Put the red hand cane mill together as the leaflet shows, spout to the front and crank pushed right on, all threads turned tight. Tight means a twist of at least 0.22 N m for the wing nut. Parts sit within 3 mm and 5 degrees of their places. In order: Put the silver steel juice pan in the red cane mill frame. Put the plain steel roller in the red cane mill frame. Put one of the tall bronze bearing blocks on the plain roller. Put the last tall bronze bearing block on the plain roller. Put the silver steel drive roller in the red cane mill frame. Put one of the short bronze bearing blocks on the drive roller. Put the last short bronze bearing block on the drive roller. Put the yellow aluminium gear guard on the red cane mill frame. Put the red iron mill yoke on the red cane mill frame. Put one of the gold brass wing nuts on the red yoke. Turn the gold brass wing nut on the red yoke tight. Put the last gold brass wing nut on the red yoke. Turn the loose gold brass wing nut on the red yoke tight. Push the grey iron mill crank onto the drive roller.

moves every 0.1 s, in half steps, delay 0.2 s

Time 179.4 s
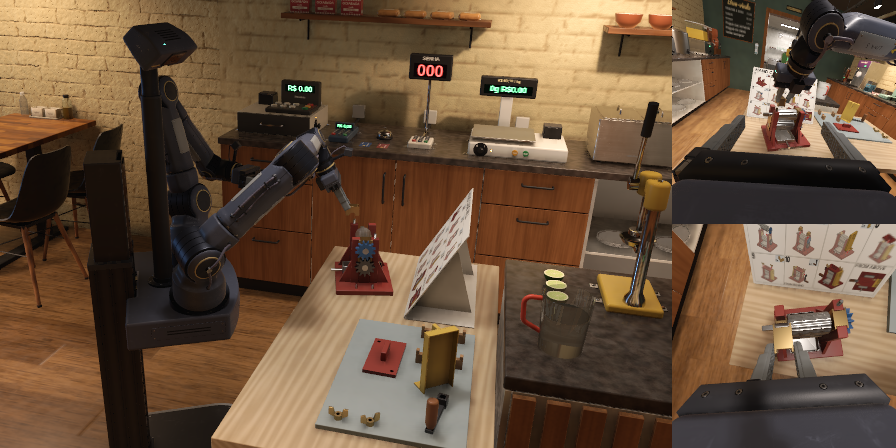C521 R516670720550587500501500400027e480613641 L459656739594507467467489406110e373587728

hold
R499496496
hold
hold
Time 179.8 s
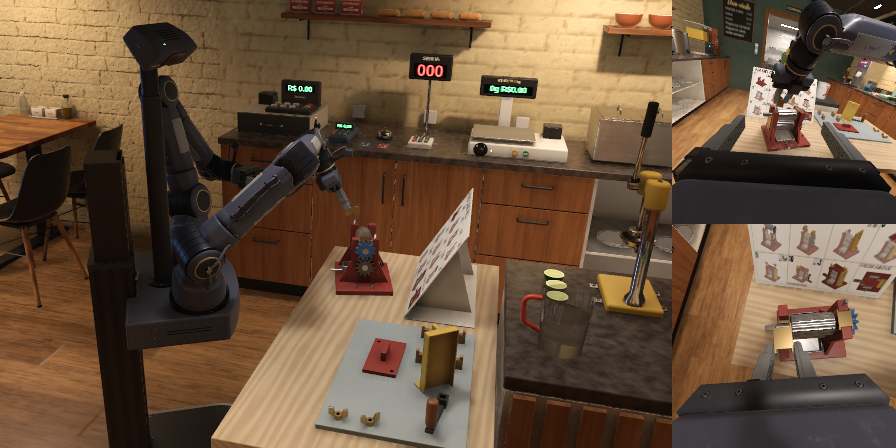C521 R516670721550587501502500400027e480613642 L459656739594507466467489406110e373587728

R497498497
hold
R499498496
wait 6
R518504498
R539512498
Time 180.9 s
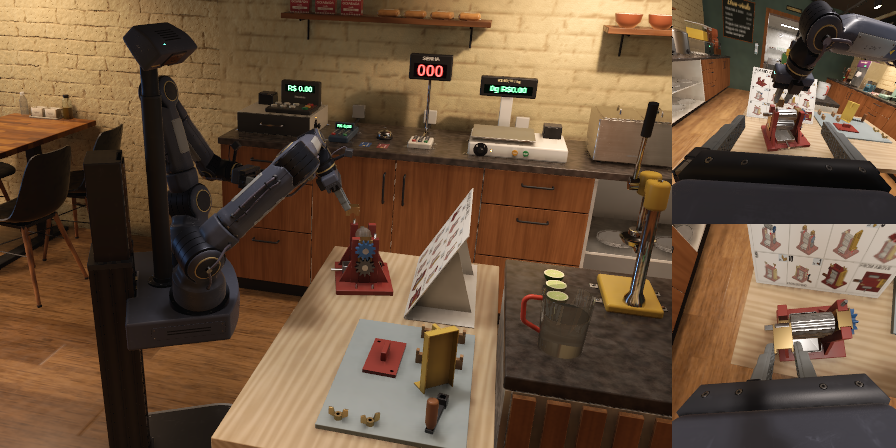C521 R516670720550587501502500400027e480613642 L459656739594507466467489406110e373587728

R541520497
R531520499
R516520499
R504518499500502500500
